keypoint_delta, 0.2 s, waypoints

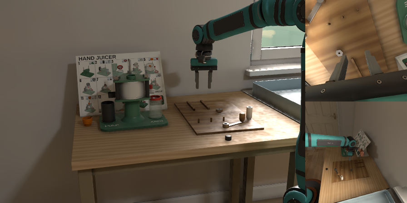R 214 359 1418, 0 100 -1, -100 0 3, 42. Camera 505, -1 29 96, 100 3 0

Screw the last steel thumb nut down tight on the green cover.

R575573523495499530508499471
